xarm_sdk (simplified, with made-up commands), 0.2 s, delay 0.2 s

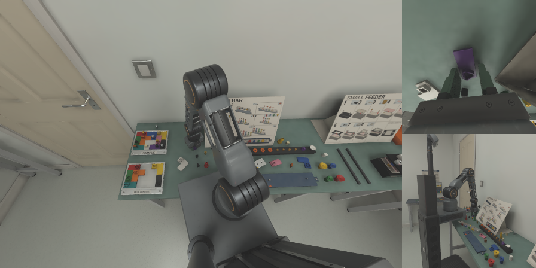R 408 60 22, 0 0 -100, 28 -96 0, 38. Base. Camera 7 146 785, 52 -16 -84, -30 -95 0
arm.set_servo_cartesian([407.7, 59.7, 22.1, 179.9, -0.2, 16.5])
arm.set_gripper_position(342)
base.move(0.0, 0.0, 0.0)

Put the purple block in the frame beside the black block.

arm.set_servo_cartesian([407.8, 59.8, 22.0, 179.9, -0.2, 16.5])
arm.set_gripper_position(0)
